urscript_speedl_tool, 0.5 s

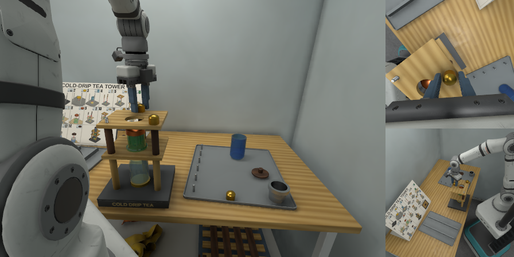R -158 159 581, 0 100 0, 51 0 86, 36. Base. Camera 414, 1 37 93, 100 -2 0

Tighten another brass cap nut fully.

speedl(in_tool([-0.002, 0.000, -0.001, 0.00, 0.00, -2.08]), a=5)
rq_move(171)
set_base([0.000, 0.000, 0.000])
